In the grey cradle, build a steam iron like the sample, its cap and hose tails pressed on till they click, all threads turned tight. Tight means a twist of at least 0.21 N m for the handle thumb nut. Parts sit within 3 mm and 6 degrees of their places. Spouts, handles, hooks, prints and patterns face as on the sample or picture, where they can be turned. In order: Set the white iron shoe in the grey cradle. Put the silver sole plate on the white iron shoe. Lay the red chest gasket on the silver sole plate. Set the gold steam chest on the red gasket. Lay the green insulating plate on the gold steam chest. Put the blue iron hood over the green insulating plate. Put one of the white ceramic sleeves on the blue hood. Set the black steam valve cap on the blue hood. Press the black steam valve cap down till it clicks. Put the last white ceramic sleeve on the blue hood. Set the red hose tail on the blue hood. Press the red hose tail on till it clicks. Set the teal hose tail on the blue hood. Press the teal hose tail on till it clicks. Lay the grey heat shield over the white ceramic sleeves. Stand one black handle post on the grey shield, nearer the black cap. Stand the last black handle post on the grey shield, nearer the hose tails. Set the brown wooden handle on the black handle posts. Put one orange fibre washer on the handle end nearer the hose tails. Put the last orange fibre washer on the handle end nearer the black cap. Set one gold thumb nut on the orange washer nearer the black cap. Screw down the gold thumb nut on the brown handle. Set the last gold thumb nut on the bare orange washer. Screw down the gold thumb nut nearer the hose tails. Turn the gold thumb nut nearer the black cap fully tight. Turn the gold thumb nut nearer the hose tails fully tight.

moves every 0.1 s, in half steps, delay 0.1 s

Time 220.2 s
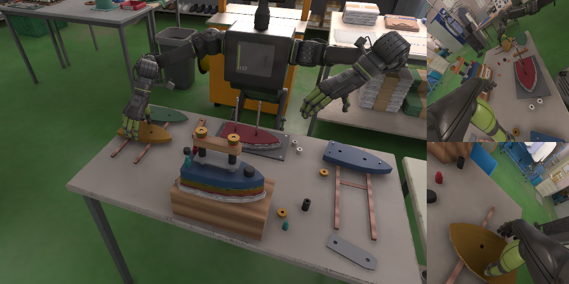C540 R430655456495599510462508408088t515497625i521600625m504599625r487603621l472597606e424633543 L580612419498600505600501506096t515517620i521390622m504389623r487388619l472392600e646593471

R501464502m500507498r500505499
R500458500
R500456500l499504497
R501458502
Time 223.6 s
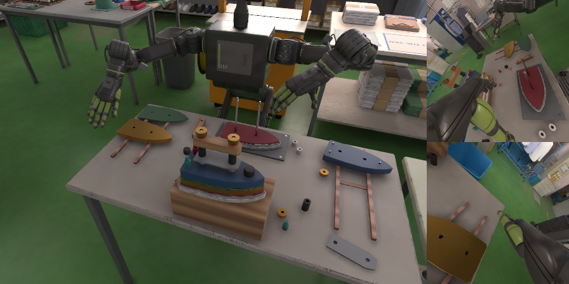C540 R408641460495599510462508408027t555604575i527641600m504651605r483645597l460621588e403627543 L558612424498600505600501506096t515517620i521390622m504389623r487388619l472392600e624593475

Rm500503496
R499496503 L499496503t500497502i500505502m500505502r500506502l500506504
R499484503500498500500m500506493 L499482503t500491504
R497470506498496501500 L501464502t500495502i500504502m500505502
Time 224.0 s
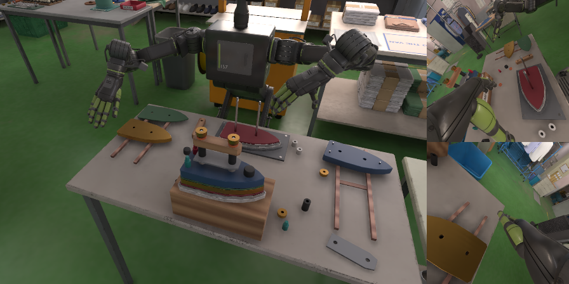C540 R408640460495599510462508408026t555604575i527641600m504649607r483645597l460621588e403627543 L558612424498600505600501506096t515516621i521391622m504390623r487390620l472394601e624593475

R492470514497486502500 L501440502t500496502m500504501r500505501l500502501
R484480521497476502500m500499500 L498418504i500502501m500504500
R479496528495470503500 L493402508499498498500i500502501m500504500
R477508532496466505500m500503496 L491392512499496498500t500498501i500497499e454440501
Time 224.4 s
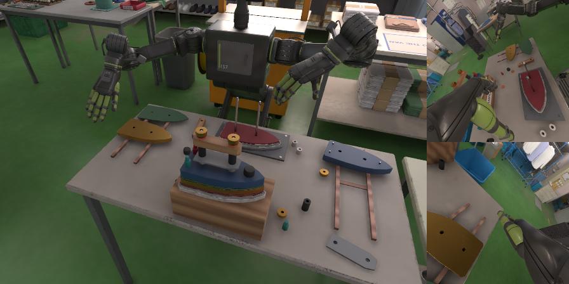C540 R407635463493599508472506404026t555604575i527641600m504650606r483645597l460621588e401625545 L558600424498600505600502506096t515510623i521395624m504396625r487397622l473400605e620588474

R475514533496464505500 L486392520500494500500t500497501i500503501e453436507
R474514531495464503500m500506493 L479396531500492500500e455440510
R475516533495464503500 L464414546500488500500e472450516
R477516532495464503500l500502497 L451436563500482500500e495464519
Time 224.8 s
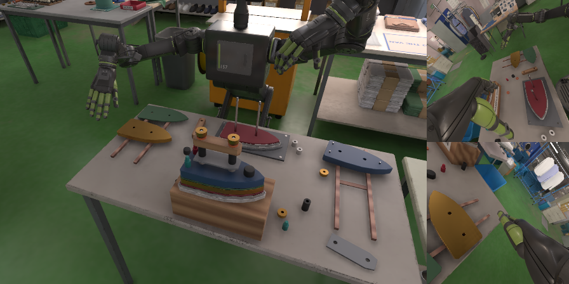C540 R401638469488599502498502400026t555604575i527641600m504650607r483645597l460621588e398627557 L555577428498600505599501511095t515508624i521397625m504399625r487398622l473401605e610576475

R477516532495464503500m500499500l500499501 L442476575500478500500e521488520
R477516532494464501500l500502497 L438514580500476500500e536502518
R477516532492464502500m500503495 L440542576500476500500e540510516
R476516530492464502500 L442556575501478502500e533512513
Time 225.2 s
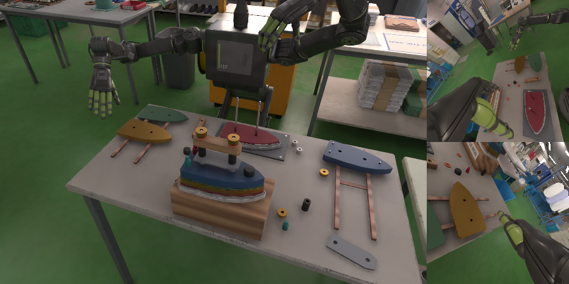C540 R396642475486599494525498403025t555604575i527641600m504648609r483645597l461619590e397627568 L542571443498600504597501526094t515508624i521399626m504399625r487398622l473401605e613571479

R474516531494464501500 L444566570501478502500e525510511
R474518531494464501500 L442568567501478502500
R475526533494464501500 L438568560501478502500
R479536531494466501500 L435568552501478502500
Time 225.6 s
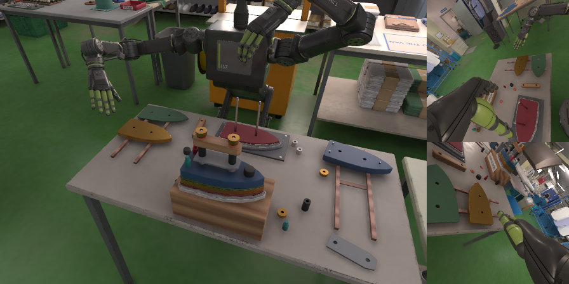C540 R390646482487598485550493414026t555604575i527641600m504650606r483645597l461621588e396627576 L529584458497600504591501541094t515508624i521399626m504399625r487398622l473401605e618573482

R480550525494472501500 L430570543502476499500e467478496
R485560518497478502500m500499500 L427570533502476499500e453470495
R492552510498486501500m500503496 L421570523501476502500e438468490
R499536503 L420570514499476503500e426470488
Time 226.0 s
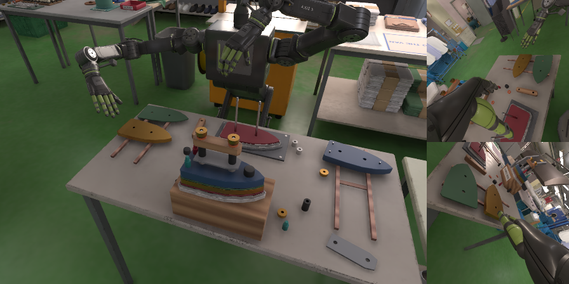C540 R386657487490597479567491427026t555604575i527641600m504649607r483645597l461621588e397628580 L514600468497600504583500556094t515508624i521399626m504399625r487398622l473401605e611569481

R503518501 L419568504500478500500e413474486
L418566495500478500500e403480485
L416564487501478502500e399488485
L416562479499478503500e396498489
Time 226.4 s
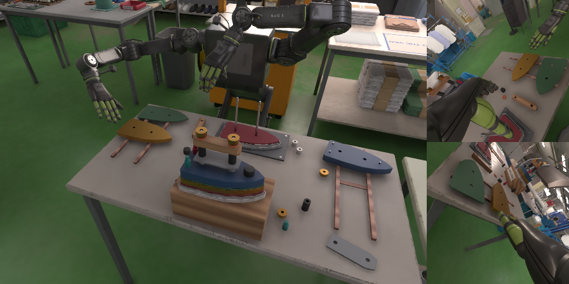C540 R385662487491597478569491428026t555604575i527641600m504650607r483645597l461621588e397629581 L495615469497600504572499569094t515508624i521399626m504399625r487398622l473401605e593563478

L417562472498478501500e393508491
L416560471498480501500e391518492
L416560471500480500500e393526495
L417560470500478500500e393534500
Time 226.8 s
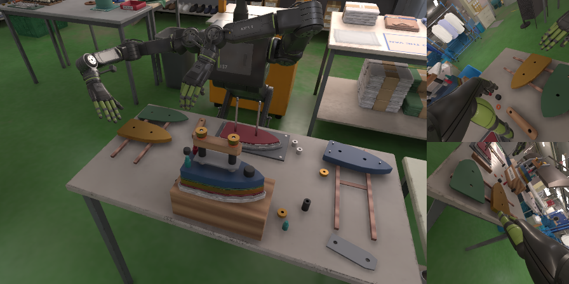C540 R385662487491597479569491428026t555604575i527641600m504650606r483645597l461621588e397629581 L476630464496600503561500580094t515508624i521399626m504399625r487398622l473401605e570564475

L417558470498478501500
L418556471498480501500e404568494
L424552473498482501500e415586489
L435546476499484503500e429586493
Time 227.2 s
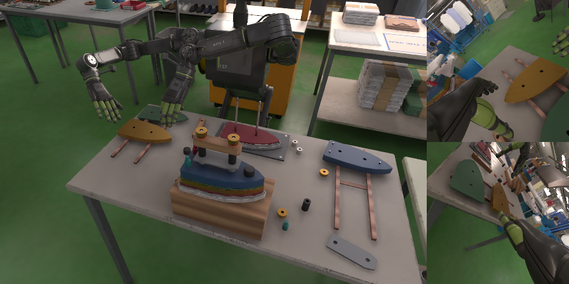C540 R385662487491597478569491428026t555604575i527641600m504650606r483645597l461621588e397629581 L458643458496600503548499588094t515508624i521399626m504399625r487398622l473401605e548575475

L456532484499488503500e450568497
L475518489498492501500e469550499
L489508493e483534498
L496504498500498500500e490522499
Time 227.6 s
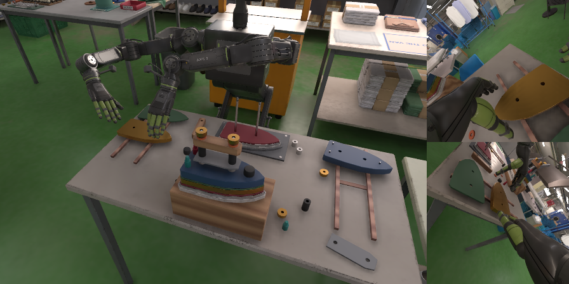C540 R385662487491597479569491428026t555604575i527641600m504650606r483645597l461621588e397629581 L447651454496600502540499592094t515508624i521399626m504399625r487398622l473401605e537589474

Le493512500
hold
hold
hold
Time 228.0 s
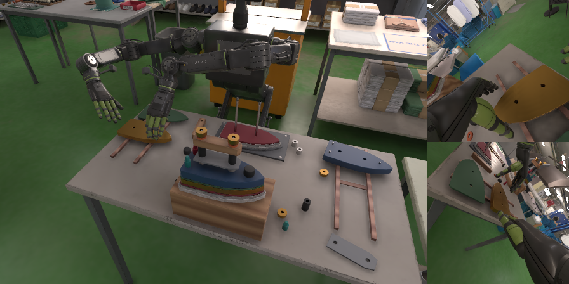C540 R385662487491597479569491428026t555604575i527641600m504650606r483645597l461621588e397629581 L446652454496600503539499592094t515508624i521399626m504399625r487398622l473401605e536592473

hold
hold
hold
R504496500 L504496500
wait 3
R503508501 L504508502t500497501i500502501m500502501r500503500l499500500
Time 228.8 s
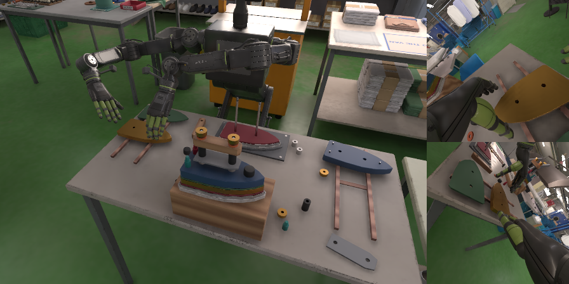C540 R385662487491597479569491428026t555604575i527641600m504650606r483645597l461621588e397629581 L446652453496600503539499592094t515508624i521399626m504399625r487398622l473401605e536592473

R503520501500498500500 L505518501t500483503i500509502m500506500e500522493
R503528498501496502500 L504526500499500503500t500495501i500503501m500502500e502536487
R504528495501496502500 L504530500t500480502i500510502m500505500e500540488
R507522496 L503528501t500502499i500498499m500501500e500534493
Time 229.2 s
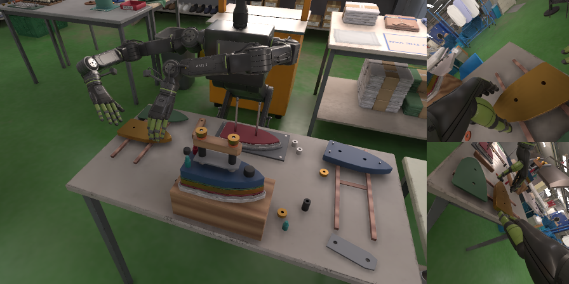C540 R385666487491597479570491429026t555604575i527641600m504650606r483645597l461621588e397630580 L447655453495600502539500592078t515497627i521404627m504403625r487400622l472403606e537596471

R508514498500498500500 L503524501t500487501i500506501m500506500e495530496
R511508498 L503518501r500505500l500502501e498526497
R511506498 L503514501t500512497i500496498m500497500r500501500l500499499e496524498
R508502498 L503510501t501517496i500494497m500494500l500498499e495522499
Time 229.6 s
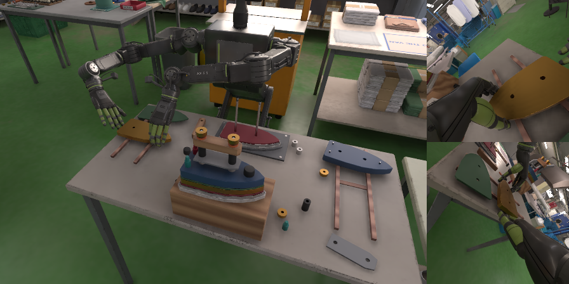C540 R387670486491597479571491430026t555604575i527641600m504650606r483645597l461621588e398632579 L447661453495600502539500592069t515491627i521407628m504408625r487402622l472403606e537603470

Lt501517496i500494497e497516499
L503500501t500505499i500497499
Rm500504495
Lt500497501i500501501
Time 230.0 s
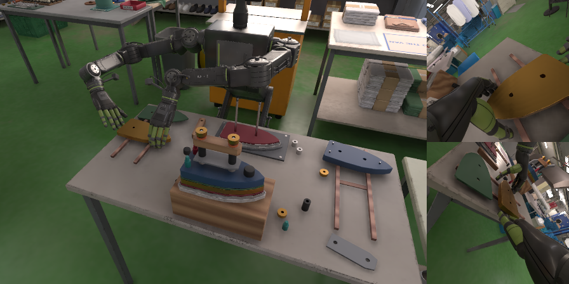C540 R388671485491597479571491430026t555604575i527641600m504650606r483645597l461621588e398632579 L447663453495600502539500592091t515508623i521401625m504402625r487402622l473403606e537606469

Rm500499500
Rm500499500
Rm500499500
Rm500505494
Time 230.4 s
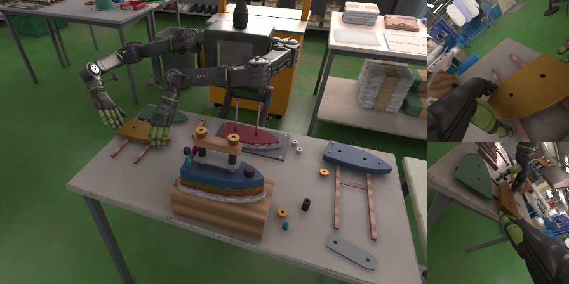C540 R388671485491597479571491430026t555604575i527641600m504648608r483645597l461621588e398632579 L447663453495600502539500592088t515505624i521402626m504402625r487402622l472402606e537606469

Rm500506492
Rm500506492
Rm500504495
R504498500m500499500 L501498502
R509498499 L498498501e497512502
R509500499m500499500 L497498499e492518502
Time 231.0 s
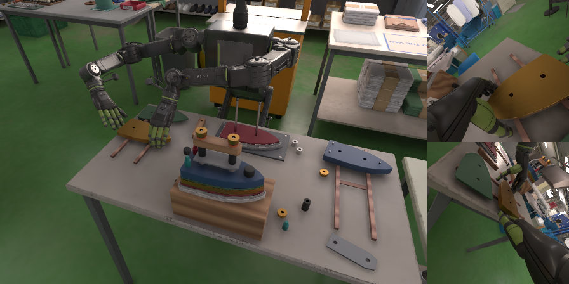C540 R388671485491597479571491430027t555604575i527641600m504651606r483645597l461621588e398632579 L447663453495600502539500592088t515505624i521402626m504402625r487402622l472402606e537606469

R508500498m501505494 L497498499e492520502
R506502499m501506492 L497498499
Ri500502497m501506492
Ri500503497m501505493 Li502499500
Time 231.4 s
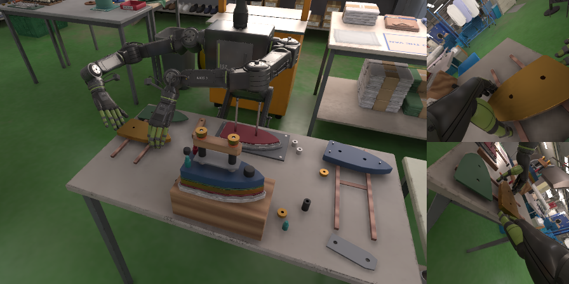C540 R389671485491597478571491430026t555604575i527641600m504650606r483645597l461621588e398632579 L446663453495600502539500592087t515505624i520403626m504402625r487402622l472402606e536609469

Ri500503496m502505492 Li502498499
Rm502505492
R504496500i500503496m502505492 L501498502500502500500i502498499
Rm502505491l500499501
Ri501503495l499502497 Li503498500
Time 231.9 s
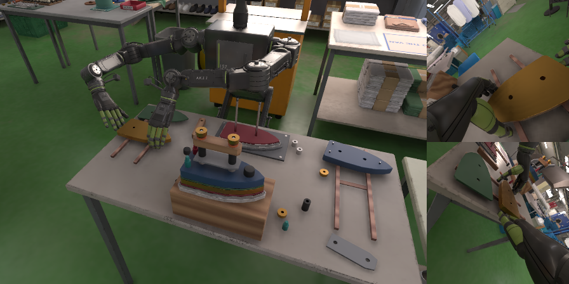C540 R389671485491597479571491430028t555604575i526642599m504651605r483645597l461621588e398632579 L446663453495600502539500592087t515505624i520403625m504402625r487402622l472402606e536609469

Ri501502497m501505490 Li503497500
Ri501501498m501506491
Rm501507489
Rm501504496
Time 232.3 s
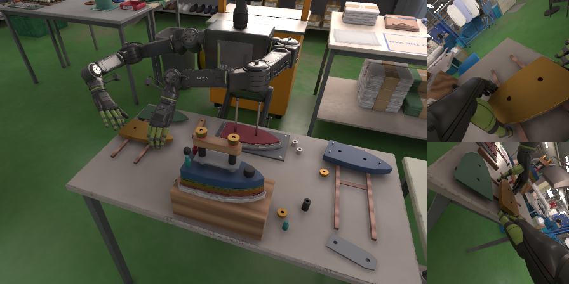C540 R389671485491597479571492430029t555604575i527642599m504654599r483645597l460621588e398632579 L446663453495600502539500592088t515505624i521402625m504402625r487402622l472402606e536609469

hold
Ri500502497m501501500
Ri500504495m501500501
Ri500503496m501500501 Li503497500
Ri500503496m501500502
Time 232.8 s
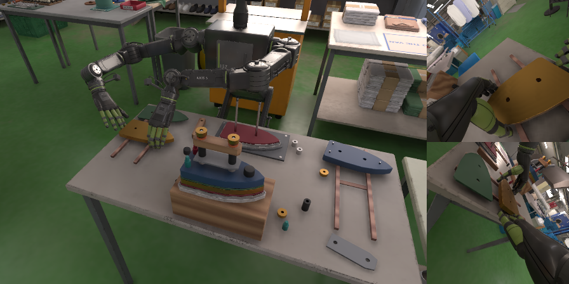C540 R389671485491597479571491430030t555604575i527642599m505656596r483645597l460621588e398632579 L446663453495600502539500592088t515505624i521402625m504402625r487402622l472402606e536609469

Rm501499502
Ri500502498m500499502
Ri501503496m500498503 Li503498499
Ri501502497m499498503
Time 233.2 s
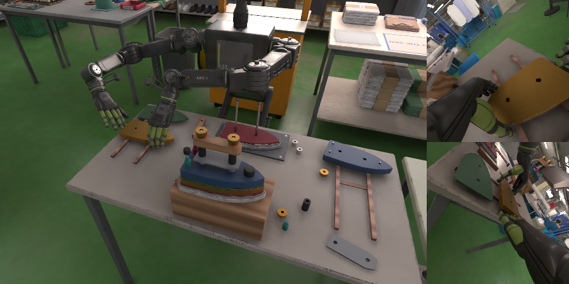C540 R389671485491597479571491430030t555604575i526643598m505656599r483645597l460621588e398632579 L446663453495600502539500592088t515505624i521402626m504402625r487402622l472402606e536609469

Ri500499500m499495505l499504495
Ri500499501m499496504
Rl500503497
Rl500500499
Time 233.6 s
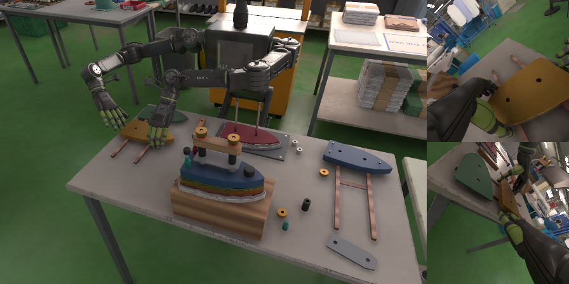C540 R389671485491597479571491430028t555604575i527643597m504651604r483645597l460623585e398632579 L446663453495600502539500592088t515505624i521402625m504402625r487402622l472402606e536609469

Rl500499501
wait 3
Li502498500
hold
hold
R504498500 L503498501
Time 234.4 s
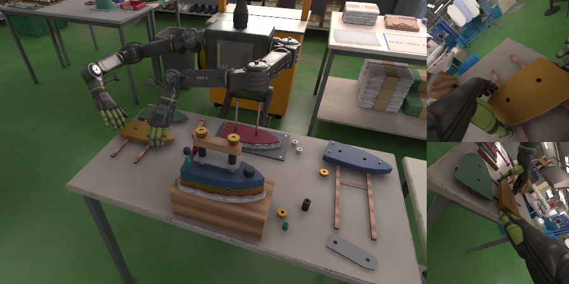C540 R389671485491597479571491430028t555604575i527644597m504651605r483645597l460623585e398632579 L446663453495600502539500592088t515505624i521402625m504402625r487402622l472402606e536609469

R506498499 L504498500e505514497
R509500499 L507498496e502520496
R509500499 L509498495e507516496
hold
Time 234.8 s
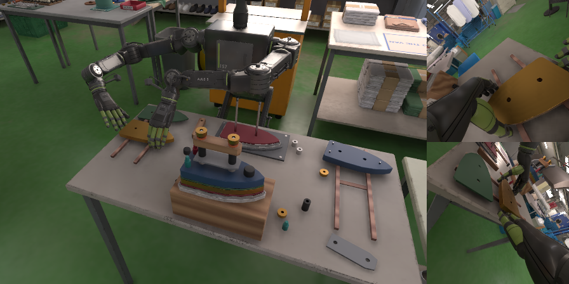C540 R390671485491597479571491430028t555604575i527644597m504651604r483645597l460623585e398633579 L447662452495600502539500592089t515505624i523400625m504402625r487402622l472402606e537611469

Rm501500500 Li499501500
R503496501m502500501 Li498502500
hold
Rm502499502
Rm501498502
